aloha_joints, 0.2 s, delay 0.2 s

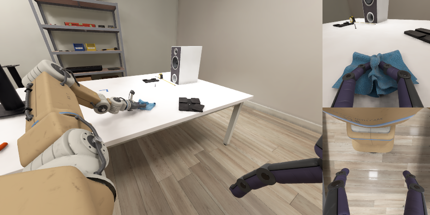R joints 158 -18 -115 56 84 115 -123, 316 44 187, -16 0 -99, 0 100 0, 126, tips 0 -74 146, 0 74 147. L joints 57 117 -86 98 24 -13 -156, 400 780 12, 79 49 -37, 53 -85 0, 12, tips 0 13 147, 0 -15 147. Torso joints 35. Camera 177 84 361, 41 79 -46, 89 -46 0
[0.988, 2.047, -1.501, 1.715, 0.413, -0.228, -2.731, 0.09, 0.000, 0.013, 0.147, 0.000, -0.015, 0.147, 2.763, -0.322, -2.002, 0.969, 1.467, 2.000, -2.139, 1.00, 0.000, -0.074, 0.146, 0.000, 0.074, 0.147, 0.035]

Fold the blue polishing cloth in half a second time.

[0.988, 2.046, -1.500, 1.715, 0.411, -0.227, -2.730, 0.00, 0.000, -0.005, 0.139, 0.000, 0.009, 0.136, 2.763, -0.322, -2.002, 0.969, 1.466, 2.000, -2.140, 1.00, 0.000, -0.074, 0.146, 0.000, 0.074, 0.147, 0.035]
